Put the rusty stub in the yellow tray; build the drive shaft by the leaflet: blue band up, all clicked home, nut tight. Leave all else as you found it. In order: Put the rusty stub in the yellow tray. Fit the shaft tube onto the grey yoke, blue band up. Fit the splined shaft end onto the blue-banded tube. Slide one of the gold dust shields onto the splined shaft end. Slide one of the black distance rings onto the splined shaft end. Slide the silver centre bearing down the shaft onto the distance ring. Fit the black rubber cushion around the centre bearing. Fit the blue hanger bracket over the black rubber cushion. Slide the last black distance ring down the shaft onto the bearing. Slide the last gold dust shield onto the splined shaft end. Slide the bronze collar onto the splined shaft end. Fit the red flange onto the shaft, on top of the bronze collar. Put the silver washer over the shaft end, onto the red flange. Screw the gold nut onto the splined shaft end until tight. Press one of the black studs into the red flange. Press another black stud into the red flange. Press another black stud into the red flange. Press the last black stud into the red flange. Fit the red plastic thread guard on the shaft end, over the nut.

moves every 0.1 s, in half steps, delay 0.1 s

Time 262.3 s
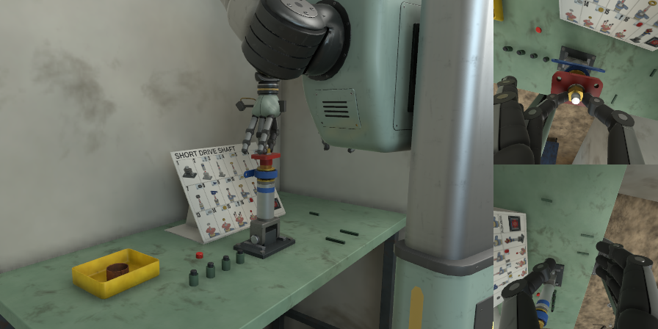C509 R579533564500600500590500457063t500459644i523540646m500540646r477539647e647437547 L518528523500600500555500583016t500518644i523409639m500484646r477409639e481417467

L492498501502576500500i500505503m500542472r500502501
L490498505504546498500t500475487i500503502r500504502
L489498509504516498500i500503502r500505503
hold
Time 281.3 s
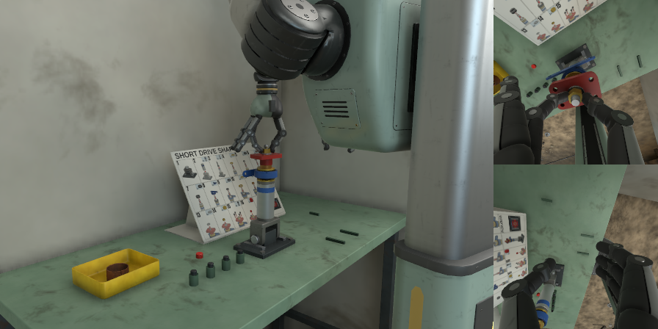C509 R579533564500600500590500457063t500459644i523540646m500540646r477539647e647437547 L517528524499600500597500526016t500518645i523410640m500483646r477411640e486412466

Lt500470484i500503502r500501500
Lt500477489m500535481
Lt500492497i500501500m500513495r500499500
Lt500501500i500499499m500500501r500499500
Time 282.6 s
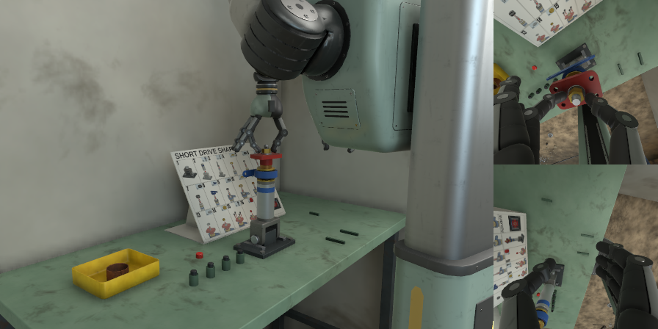C509 R579533564500600500590500457063t500459644i523540646m500540646r477539647e647437547 L517528524500600500597500524028t500523644i523413641m500478646r477411640e486412466

L500498498500432500500t500509501i500488492m500491500r500492494
L500498498502416500500t500511500i500490492m500489500
L498500498502414500500t500512500i500493494m500489500
L498500496500412500500t500513500m500488500r500496496e483518507
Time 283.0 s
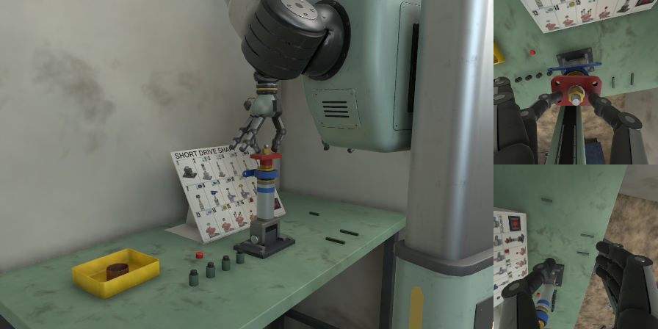C509 R579533564500600500590500457063t500459644i523540646m500540646r477539647e647437547 L517528524500600501579500562042t500531645i523401633m500470647r477404635e483414466

L500498496500414500500i500496496r500496496
L500498498500414502500
L500498498500416502500
L500498498500414500500
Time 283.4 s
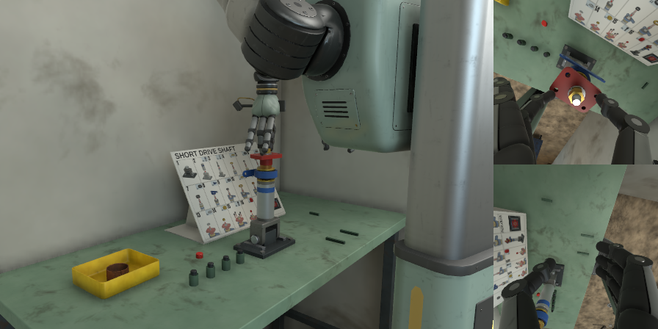C509 R579533564500600500590500457063t500459644i523540646m500540646r477539647e647437547 L517528524499600501516499599066t500542645i523401632m500459647r477403634e478419468

L500498496502412500500e487518507
L498500496500414502500
L498500496500420500500
L500506498500450500500
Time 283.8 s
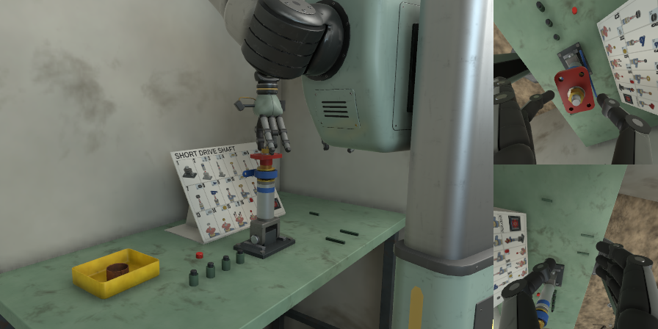C509 R579533564500600500590500457063t500459644i523540646m500540646r477539647e647437547 L517528524499600501460499592067t500543645i523401632m500459646r477403634e475422469

L498514496500484500500
L500518496
L500516496502500498500
L500508496
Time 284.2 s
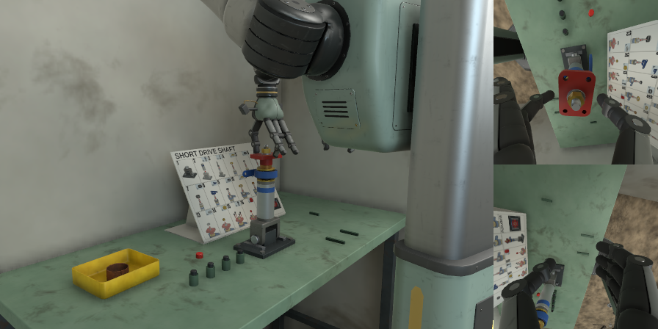C509 R579533564500600500590500457063t500459644i523540646m500540646r477539647e647437547 L517531524499600500440499580067t500543645i523401632m500459646r477403634e474426470

L498502496
hold
Lt500498500m500502500r500494495
Lt500495500m500505500
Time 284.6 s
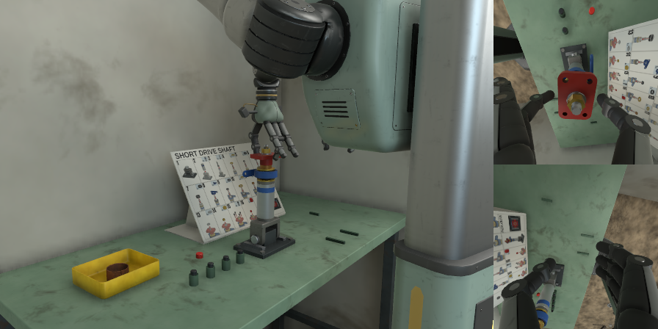C509 R579533564500600500590500457063t500459644i523540646m500540646r477539647e647437547 L517532524500600501440499580067t500543645i523401632m500459646r477403634e473426470

hold
Lt500495500m500505500
Lt500495500m500505500
Lt500495500m500505500
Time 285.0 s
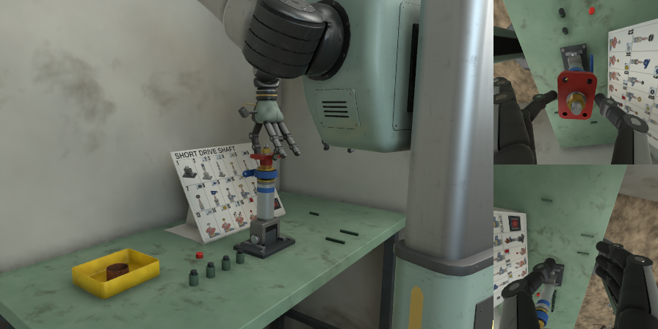C509 R579533564500600500590500457063t500459644i523540646m500540646r477539647e647437547 L517532524500600501441499580057t500539645i523401632m500464647r477398630e473426470

Lt500495500m500505500
Lt500499500m500501500
Lt500488498i500498498m500519496r500501501
Lt500476494i500501501m500536488r500504504
Lt500467489i500504503m500547479r500507506
L500498498500496500500i500505504r500508506
L500498498500492500500t500466488i500506504m500547478r500507505
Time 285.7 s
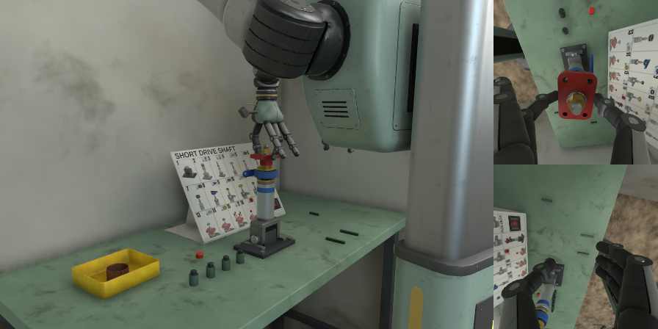C509 R579533564500600500590500457063t500459644i523540646m500540646r477539647e647437547 L517532524500600501441499580049t500535645i523403634m500468646r477401632e473426470

L500498498500492500500i500507505r500506505
L500498496502490500500r500507504
L500498496502490500500i500506504r500507504
L500498496500490500500i500503502r500506504
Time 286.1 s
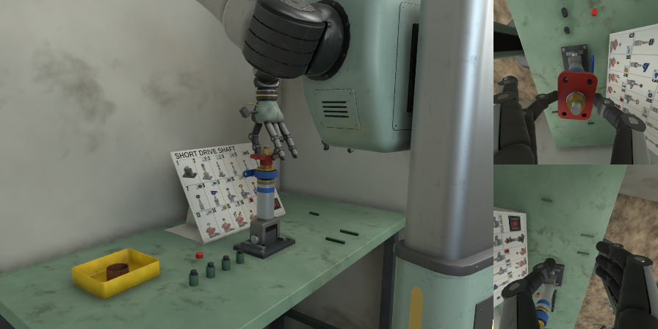C509 R579533564500600500590500457063t500459644i523540646m500540646r477539647e647437547 L517532524500600501436499577049t500535645i523410639m500468646r477409638e473427471

L500498498500488500500r500507504
L500498498500488500500
L498498496500488500500r500503502
L498498496500488500500r500502501
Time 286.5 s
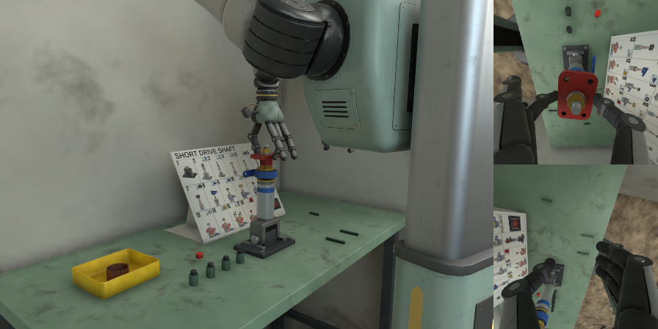C509 R579533564500600500590500457063t500459644i523540646m500540646r477539647e647437547 L517532524500600501431499572049t500535645i523413641m500468646r477417643e472428471

L498498496502488500500
L498498496502488500500r500501500
L498498496500486500500
L500498498500486500500r500501500
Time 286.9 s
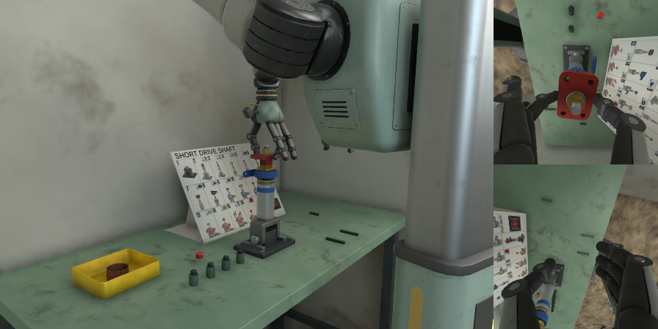C509 R579533564500600500590500457063t500459644i523540646m500540646r477539647e647437547 L517532524500600501426499567049t500535645i523413641m500468646r477419644e472428471

L500498498500488500500r500502501
L500498498500488500500e506498502
hold
hold
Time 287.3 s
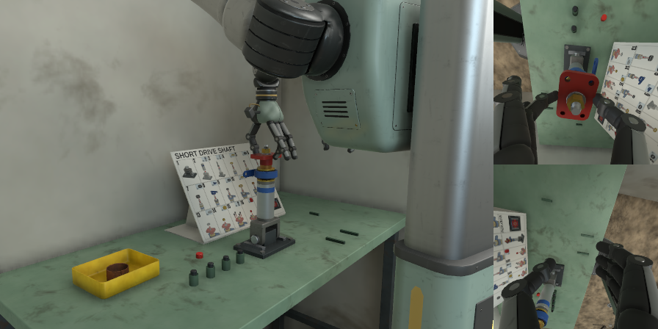C509 R579533564500600500590500457063t500459644i523540646m500540646r477539647e647437547 L517532524500600501422500563049t500535645i523413641m500468646r477421645e472428471

hold
L500498496502492500500
L500498496502488500500
L498498496500488500500
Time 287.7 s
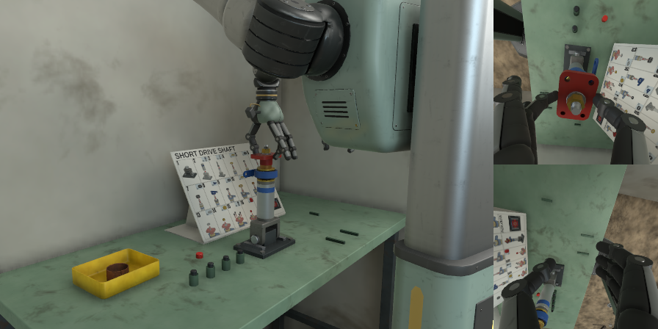C509 R579533564500600500590500457063t500459644i523540646m500540646r477539647e647437547 L517532524500600501420499561049t500535645i523413641m500468646r477421645e472428471

L498498498500488500500
L500498498500486502500
L500498496500486500500
L498498498500488500500
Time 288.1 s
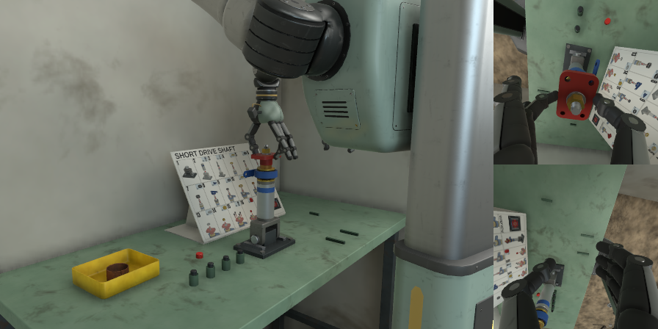C509 R579533564500600500590500457063t500459644i523540646m500540646r477539647e647437547 L517532524499600501416499554049t500535645i523413641m500468646r477421645e472428471

L498498498502488500500
L500498496502486500500
L500498498500486500500
L498498498500486500500
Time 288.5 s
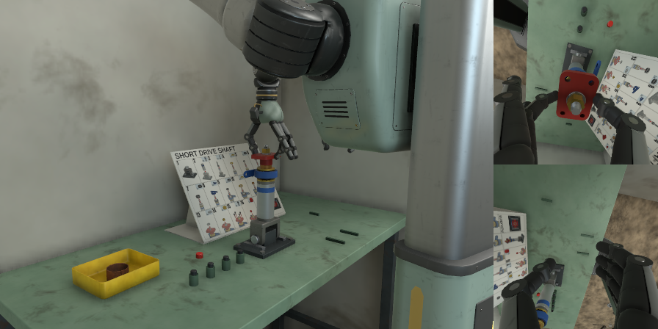C509 R579533564500600500590500457063t500459644i523540646m500540646r477539647e647437547 L517532524500600501412499548049t500535645i523413641m500468646r477421645e471429471

L498498498500486500500
L498498498500486502500
L500498498502488502500
L498498498502490500500
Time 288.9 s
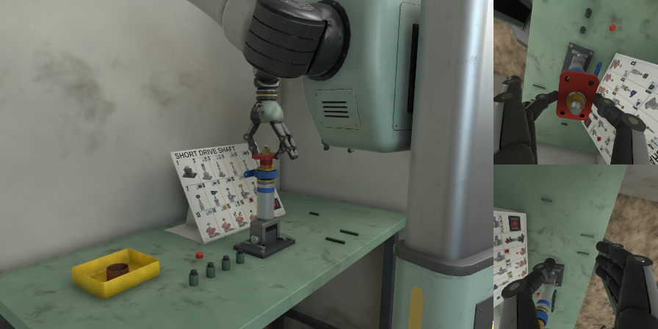C509 R579533564500600500590500457063t500459644i523540646m500540646r477539647e647437547 L517532524499600500409499542049t500534644i523413641m500468646r477421645e471430471

hold
hold
hold
hold
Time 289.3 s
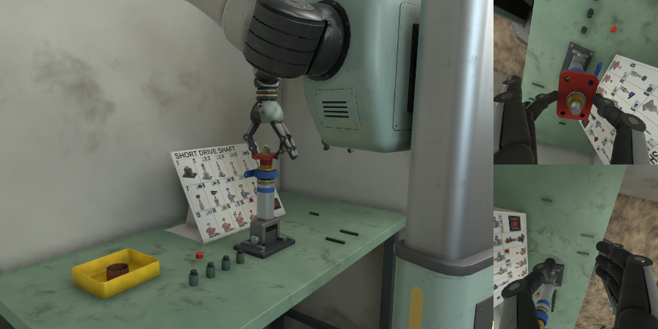C509 R579533564500600500590500457063t500459644i523540646m500540646r477539647e647437547 L517532524500600501408499539049t500534644i523413641m500468646r477421645e471430471

Lt500481495m500529491
Lt500498500m500503500
Lt500501500m500500501
Lm500501500
Lt500501500m500501500
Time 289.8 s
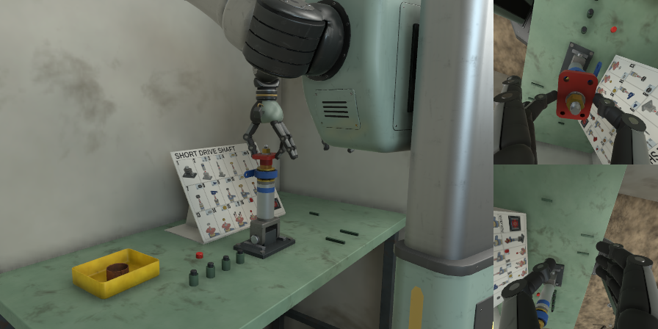C509 R579533564500600500590500457063t500459644i523540646m500540646r477539647e647437547 L516532524500600501407499538053t500536645i523413641m500465647r477421645e471430471

Lt500501500m500501500
L500500496t500505500m500497499
Lt500506500i500492495m500496499r500488494
Lt500505500i500491494m500496499r500484490
Lt500502500m500498500r500483489
L500494496i500493494
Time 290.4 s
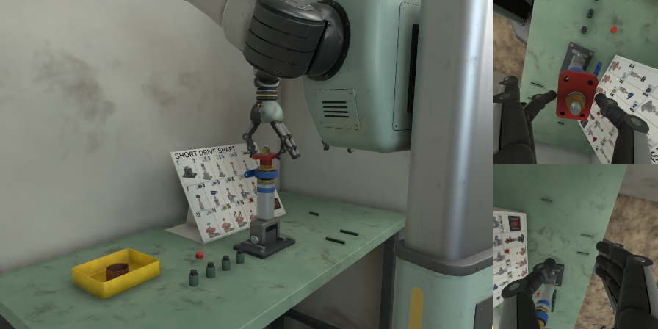C509 R579533564500600500590500457063t500459644i523540646m500540646r477539647e647437547 L517532524499600501407499538062t500541645i523407637m500461646r477409639e471430471

L500486496
L500482498500506500500t500497500i500493494m500503500r500491492
L500488498500518500500t500493500m500507500
L500492498500526500500t500490500i500493494m500510500
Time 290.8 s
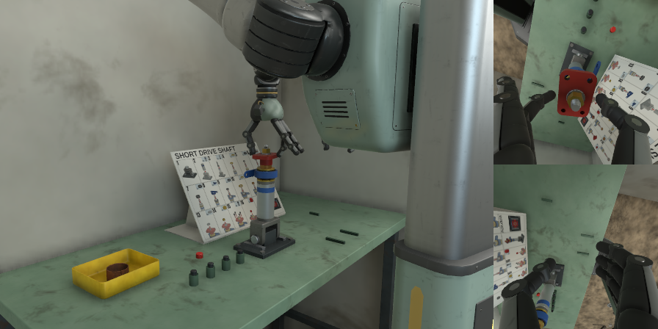C509 R579533564500600500590500457063t500459644i523540646m500540646r477539647e647437547 L517530524499600501408499539062t500541645i523405635m500461647r477404635e471429471

L500494498500528500500t500488500m500512500
L500494498500530500500t500488500m500512500
L500494498500530500500t500494499i500498498m500510498r500496497
L498496496500528500500t500484495i500501501m500525491r500499499e510488499
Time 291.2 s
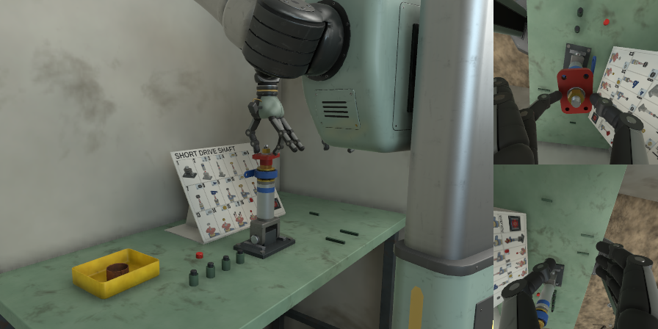C509 R579533564500600500590500457063t500459644i523540646m500540646r477539647e647437547 L517529524500600501418499558041t500530645i523400631m500471647r477402633e472427470

L496496496500528500500t500476490i500504503m500540480r500502502
L498496498500524500500t500471488i500506505m500542478r500506505
Lt500477491i500507506m500532484r500506505
L498494500502502500500t500484495i500506505m500524490r500506505
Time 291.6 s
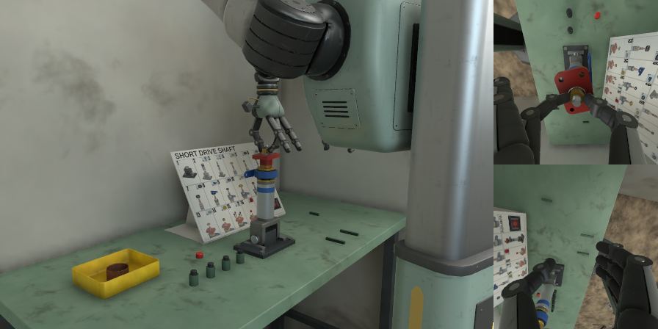C509 R579533564500600500590500457063t500459644i523540646m500540646r477539647e647437547 L517529524500600501432499573017t500519642i523403634m500485643r477402633e473425470

L500496498t500491498i500507505m500516495r500508505
Lt500498500i500507504m500508498r500508505
Lt500503501i500507504m500500501r500507504
Lt500503501i500499499m500499501r500505503
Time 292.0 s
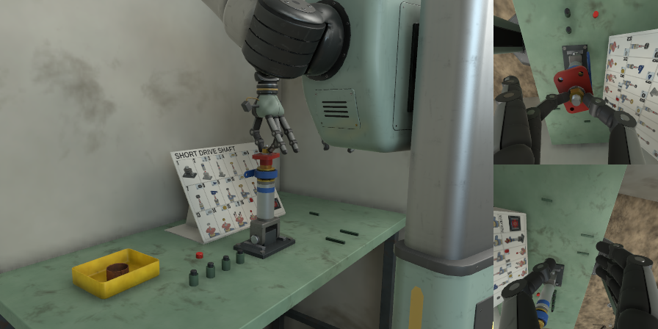C509 R579533564500600500590500457063t500459644i523540646m500540646r477539647e647437547 L517528524500600501433499574018t500520643i523412641m500484644r477412640e473425469

Lt500499500i500492494m500504499r500501500
Lt500493498m500511496
Lt500489496i500492495m500517493r500501500
Lt500488496i500495497m500519492r500504502
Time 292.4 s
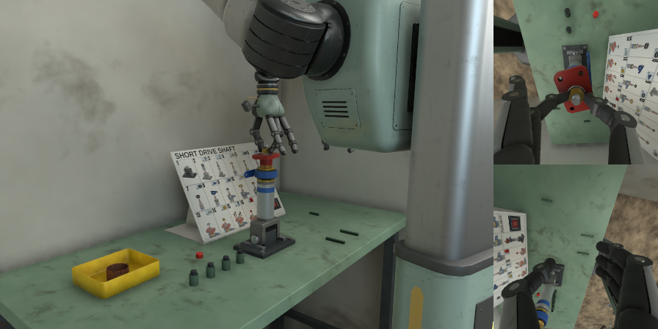C509 R579533564500600500590500457063t500459644i523540646m500540646r477539647e647437547 L517528524499600501432499574020t500521644i523414642m500483645r477415642e473425469

L498498498500516500500t500491497i500497498m500516494r500506503
L498498498500550500500t500487496m500520492
L498498498500576502500t500484494i500501500m500525489r500504502
L498498496500584502500t500482493m500529486e520480497
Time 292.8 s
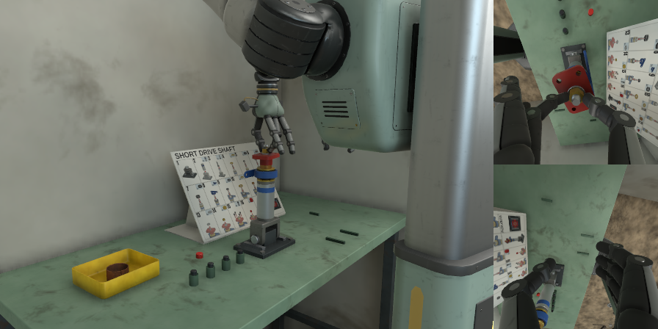C509 R579533564500600500590500457063t500459644i523540646m500540646r477539647e647437547 L517528524500600501446499584017t500519643i523410640m500484645r477420644e474424469

L498498496500570500500t500479490i500502501m500533482
L500498498500538500500t500477489i500505503m500536479
Lt500473486i500506503m500540475
hold
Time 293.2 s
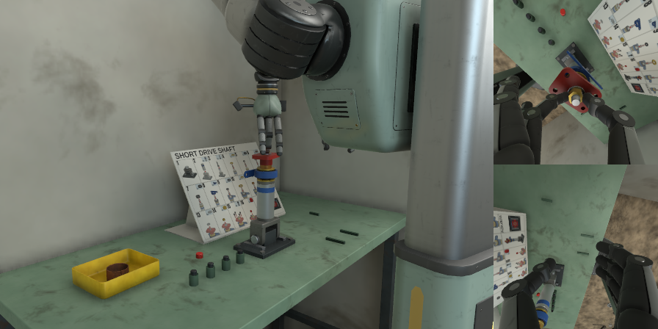C509 R579533564500600500590500457063t500459644i523540646m500540646r477539647e647437547 L517528524499600501490499599017t500519644i523413641m500483645r477422645e477421468

Li500504502
Li500504502r500501500
hold
Lt500486494i500501500m500522490
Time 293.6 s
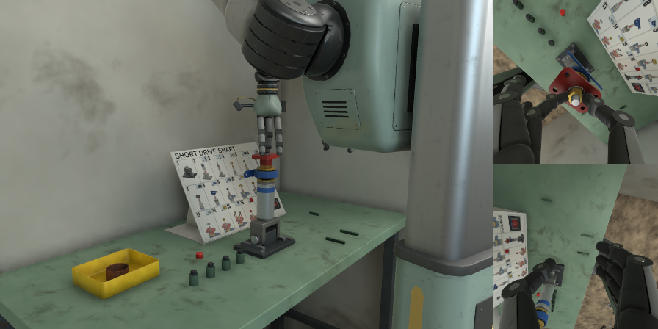C509 R579533564500600500590500457063t500459644i523540646m500540646r477539647e647437547 L517528524499600501490499599017t500518644i523419644m500484645r477422645e477421468

Lt500501500i500498499m500501500r500499500
Lm500499500
Lt500501500
L500500496502486500500
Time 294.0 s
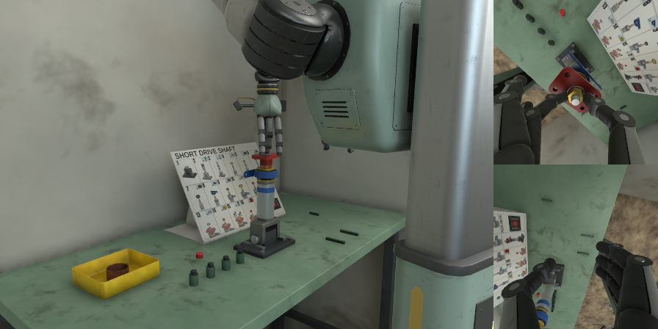C509 R579533564500600500590500457063t500459644i523540646m500540646r477539647e647437547 L517528524499600501490499600021t500520644i523418644m500481646r477422645e477420468

L498500496502454500500
L498498496500432498500t500501500m500500499
L500498496500426498500e490514505
L500498496502442500500m500499500
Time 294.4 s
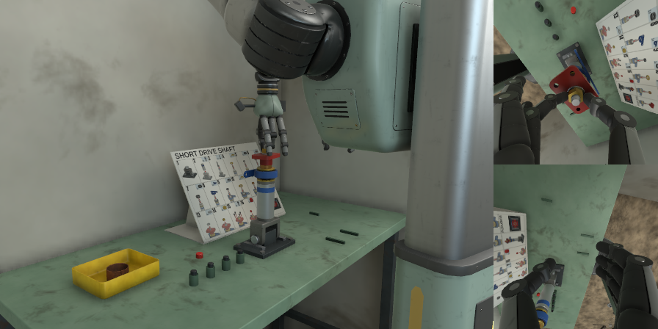C509 R579533564500600500590500457063t500459644i523540646m500540646r477539647e647437547 L517528524499600501462498592021t500520644i523418643m500481645r477422645e475423469

L500498498500474502500
L500498498500494500500
hold
Lt500501500i500493496m500499500r500492496
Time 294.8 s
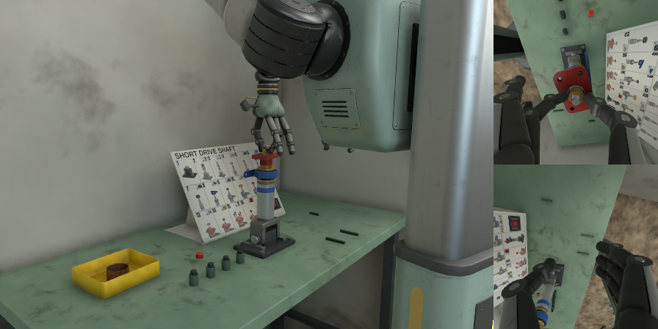C509 R579533564500600500590500457063t500459644i523540646m500540646r477539647e647437547 L517528524499600501439498579023t500521644i523418643m500481645r477422645e474424469

Lt500499501i500479486m500501501r500476484
Lt500497501m500502501
Lt500497501
Lt500496501m500504501
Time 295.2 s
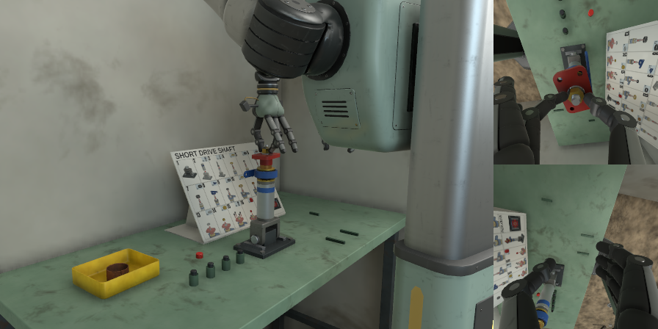C509 R579533564500600500590500457063t500459644i523540646m500540646r477539647e647437547 L517528524499600502439498579022t500520645i523400632m500481646r477401632e474424469

Lt500496499m500507498
Lt500484493i500501500m500524489r500504503
Lt500474486i500504503m500538477r500506505
Lt500471484i500507505m500541473r500506505
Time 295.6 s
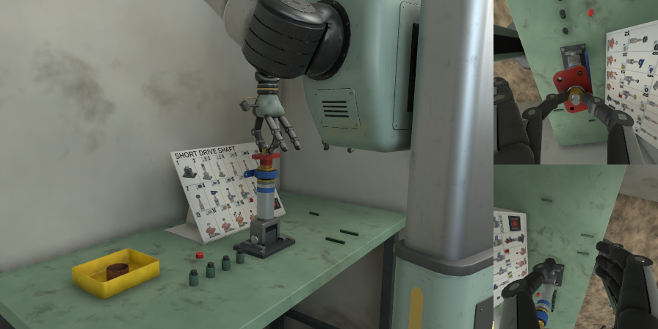C509 R579533564500600500590500457063t500459644i523540646m500540646r477539647e647437547 L517528524499600502439498579017t500518645i523401632m500483646r477400631e474424469

L500498496500518500500t500471484i500506504m500542473r500506505
L500498496500550500500i500504503r500507505
L500498496500574500500r500507505
L498498494500582502500t500472485i500499499r500507504
